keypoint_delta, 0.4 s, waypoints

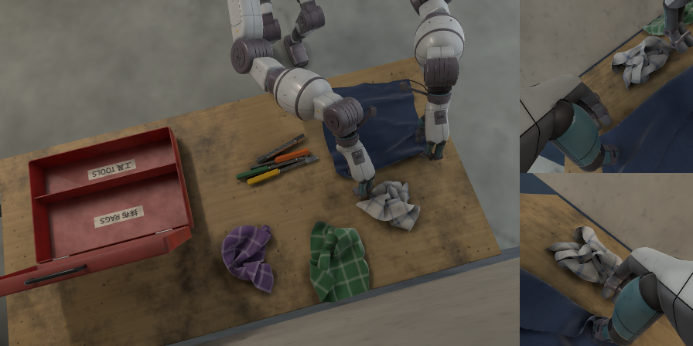R 263 1194 341, 3 99 -13, 35 -13 -93, 38, tips 21 28 153, 30 86 154, 6 86 154. L 483 1190 451, 3 99 -15, -16 15 98, 36, tips 21 -30 153, 30 -86 155, 6 -86 154. Base. Camera 2020, -3 96 29, 100 4 0

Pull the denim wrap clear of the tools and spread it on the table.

R500496500498501504501500496t501499500i500500500m500500500 L500493499t500500500i500500500m500499500
